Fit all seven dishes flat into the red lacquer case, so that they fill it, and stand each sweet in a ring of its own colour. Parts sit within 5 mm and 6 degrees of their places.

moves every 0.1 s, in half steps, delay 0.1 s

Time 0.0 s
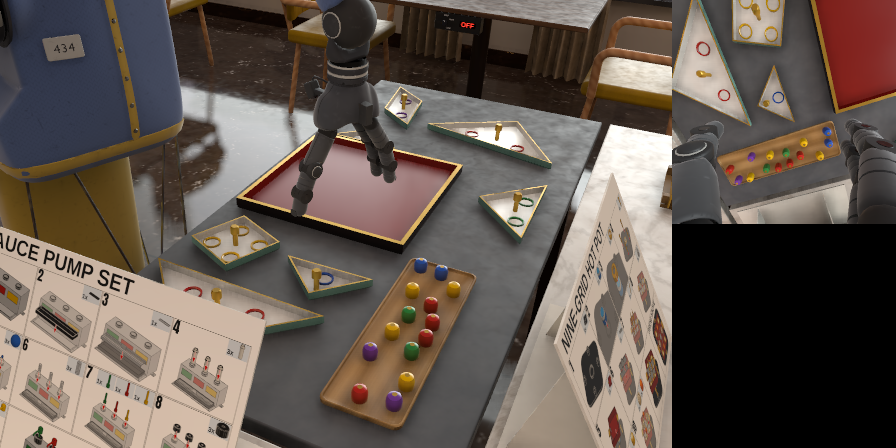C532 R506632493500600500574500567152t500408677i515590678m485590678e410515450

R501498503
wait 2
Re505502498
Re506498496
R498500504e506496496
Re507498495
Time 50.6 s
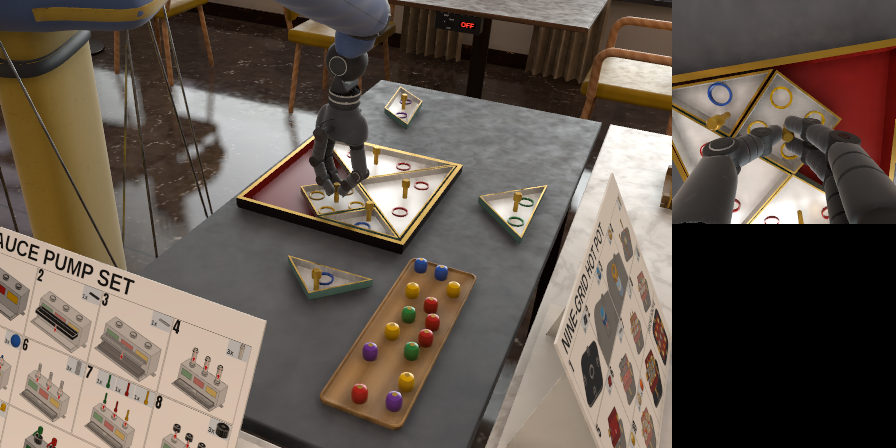C532 R505668557497600503422495563002t500487676i515510678m485513678e473535464

hold
hold
R498498504498500499500
hold
R501498503498502499500
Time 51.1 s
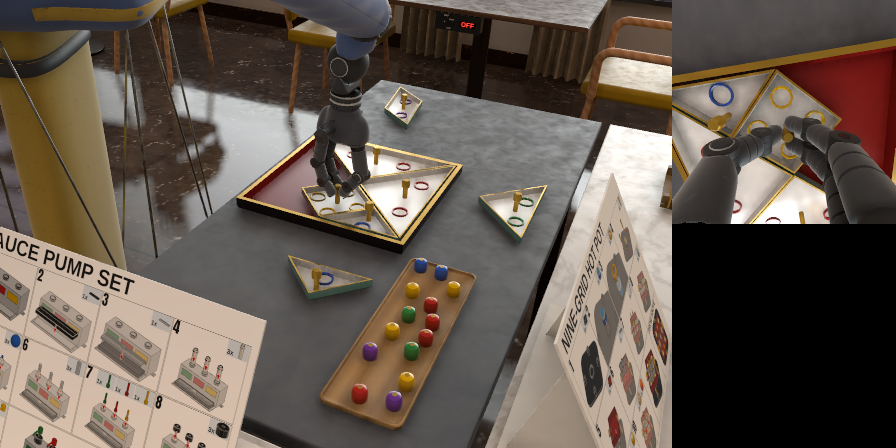C532 R506668557497600503422496563001t500487676i515510678m485513678e474535465

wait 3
Rt500505498i500497499m500495498
Rt500499500i500499500m500499500
Rt500498500i500502500m500501500
Rt500497500i500503500m500503500
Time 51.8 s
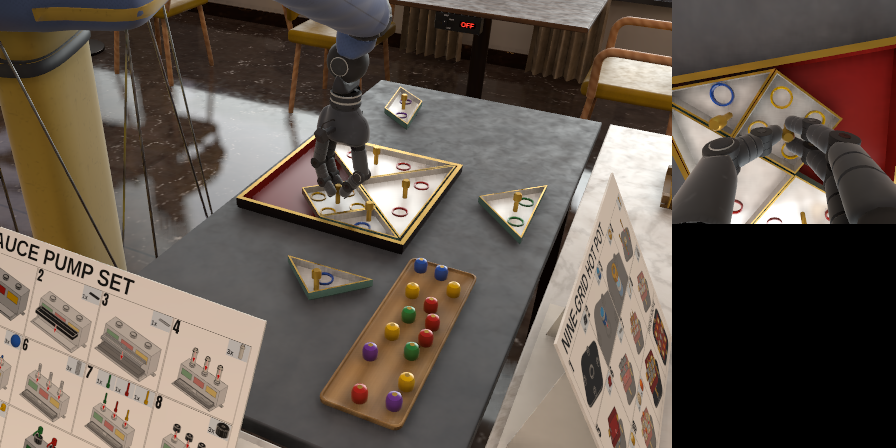C532 R506668557497600502423496563003t500486676i515510678m485514678e474535465

Rt500497500i500504500m500504500
Rt500494500i500510500m500507500
Ri500511500m500507500
Rt500496500i500509500m500504500
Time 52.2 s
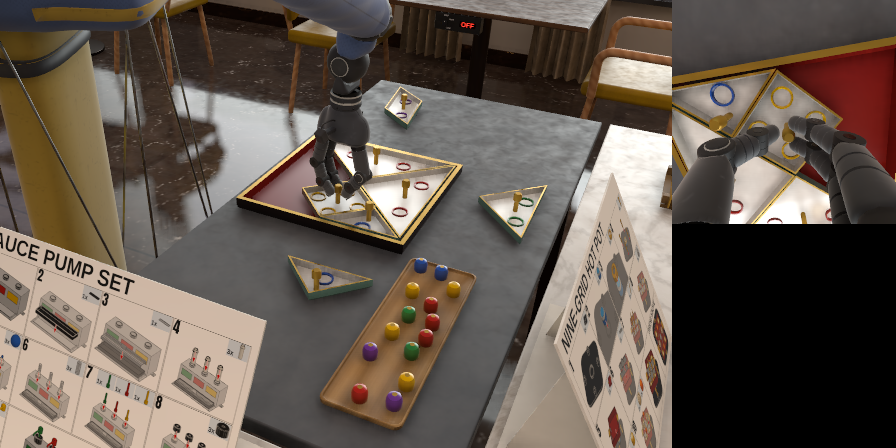C532 R506668557497600502423497563014t500481676i515517678m485519678e474535465

Ri500502500m500500499
Ri500499500m500498500
Ri500498500
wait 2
R499482502t500498500i500501500m500502500
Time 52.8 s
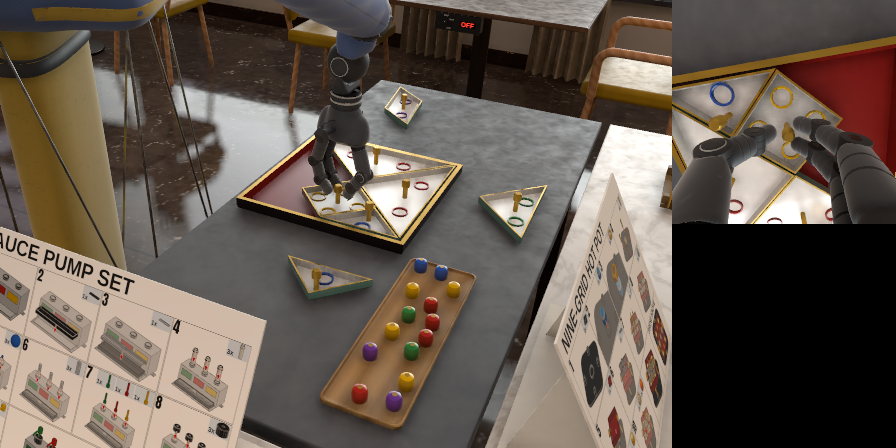C532 R506668557497600502423497563019t500479676i515521678m485520678e474535465

R498466499
R496448480498508499500
R491442455498518499500i500501500
R484456423500534500500e422470441
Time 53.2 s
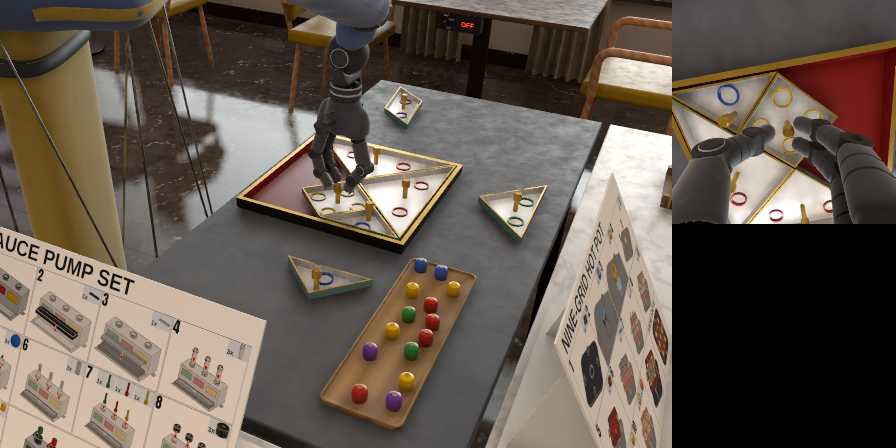C532 R506662555498600502424497565022t500477677i515521678m485522678e472532463

R481478395500550500500e399476433
R480494383498556499500
R480498383498556499500
R481498386498556499500
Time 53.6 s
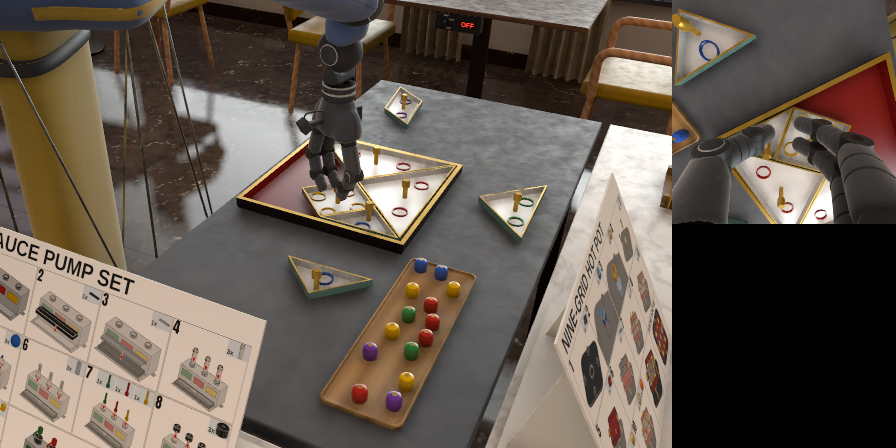C532 R503657535499600502448498586023t500477677i515522678m485522678e453527450

R481496384497558501500
R481496386496556500500e405486462
R481498386496554500500e410488469
R482500391498548499500e414494475
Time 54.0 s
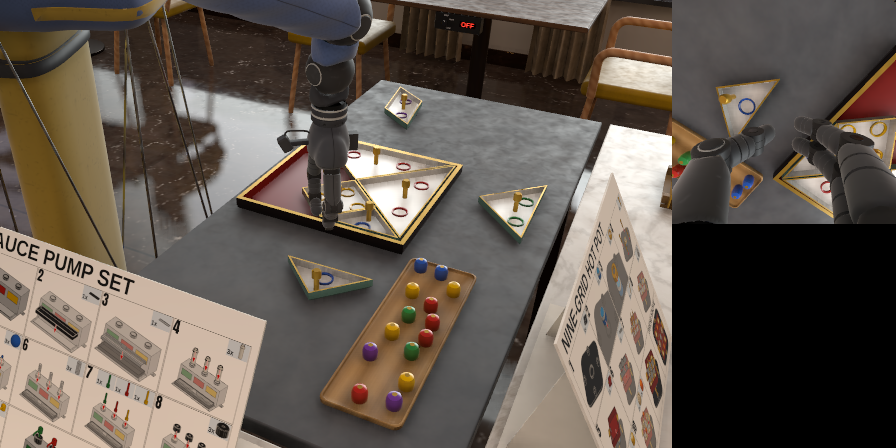C532 R499657510500600501487499599023t500477677i515522678m485522678e431525440

R484504405498538499500e429494481
R486514429497522501500
R490520453497508501500
R496516476
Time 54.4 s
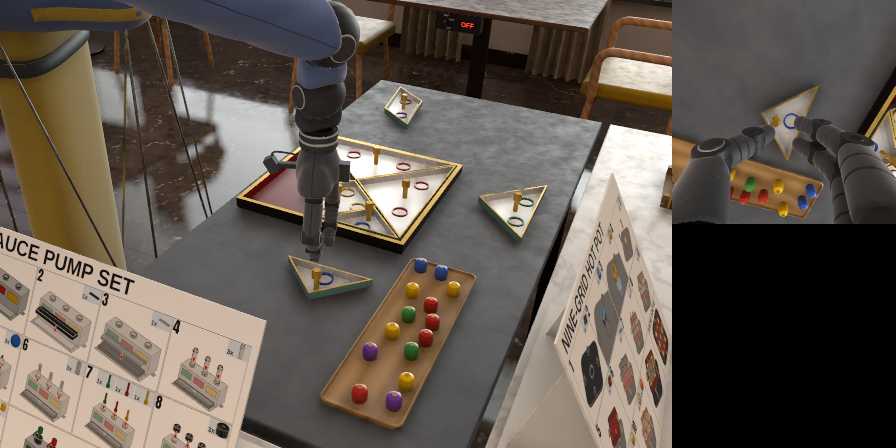C532 R495659490500600501515499599023t500477677i515522678m485522678e416524436

R497512492
R497504501
R496500503
hold
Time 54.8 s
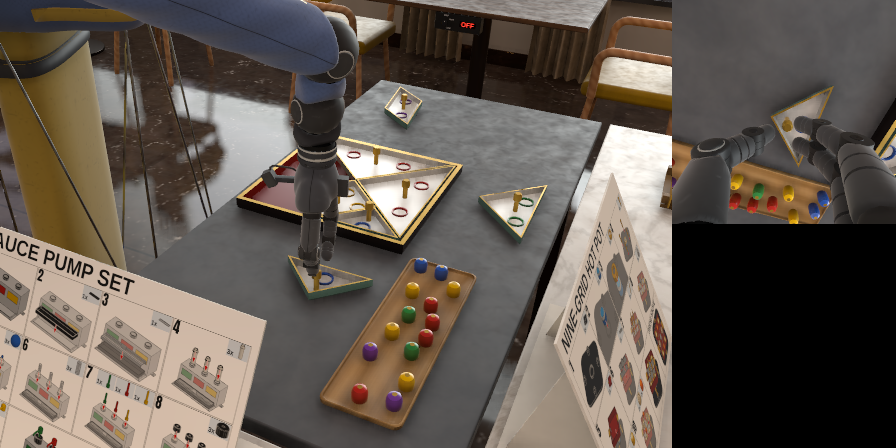C532 R495662486500600500516500599023t500477677i515522678m485522678e415525435

hold
R499498502
hold
hold
hold
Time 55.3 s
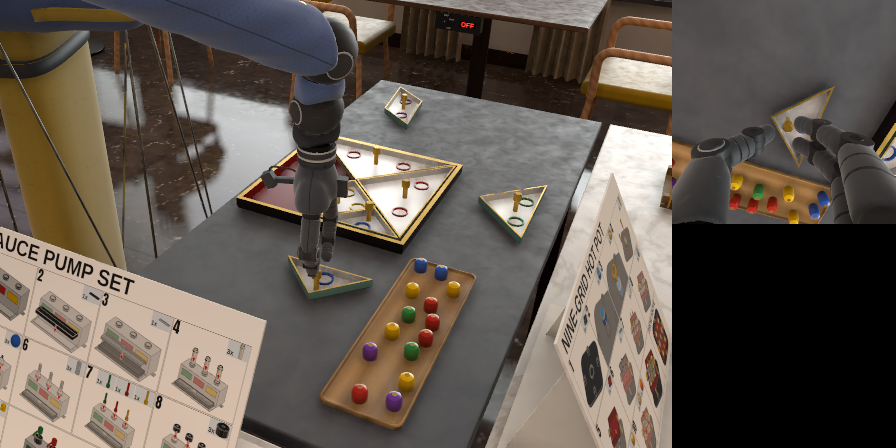C532 R495662486500600500516500599023t500477677i515522678m485522678e415525435

hold
R499496502
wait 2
R498496504
hold
R498500504t500505500i500495500m500494500
R499506502
R497514501t500505500i500495500m500494500
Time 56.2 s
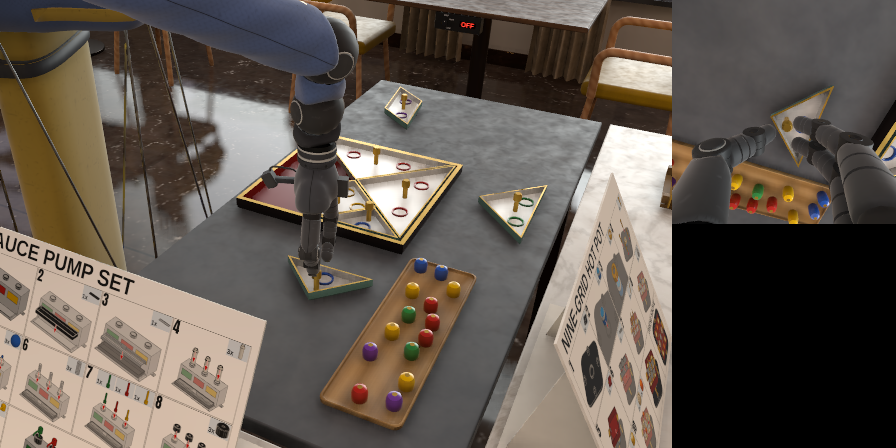C532 R495663486500600500516500599018t500479677i515520678m485520678e416525435

R496520503t500505500i500495500m500494500
R498524504t500505500i500495500m500494500
R498522504t500505500i500495500m500494500
R497516501t500505500i500495500m500494500
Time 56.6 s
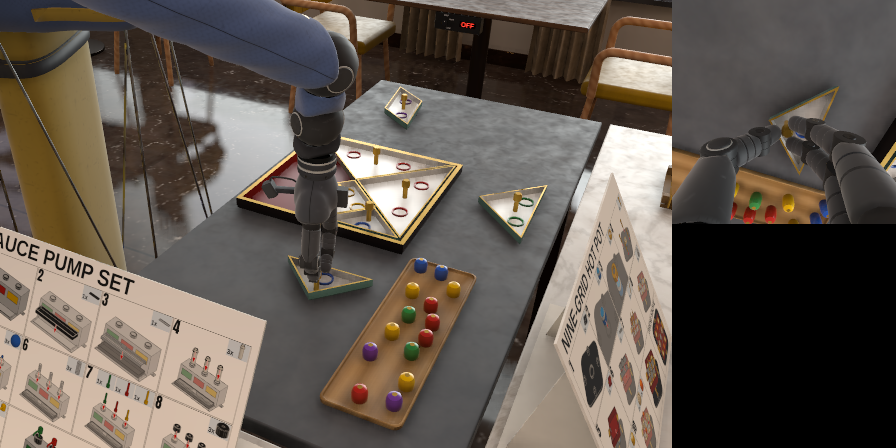C532 R495668487500600500516500599005t500485677i515514678m485513679e417526436

R497510501t500499500i500495500m500494500
Rt500500499i500494499m500495499
Rt500505498i500497498m500496498
Rt500510497i500495498m500494497
Rt500513496i500493497m500492496
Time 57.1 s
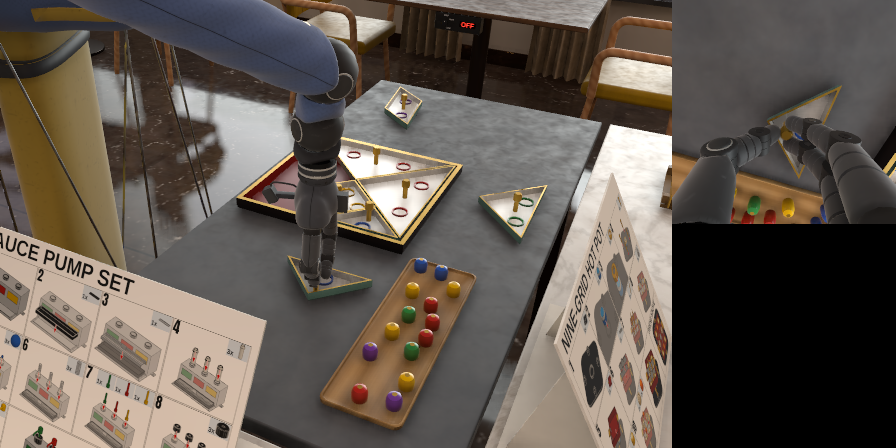C532 R495669487500600500516500599003t500484677i515511678m485509679e418527436

Rt500512495
R496500503
hold
R496496503
R496490503
R496474503
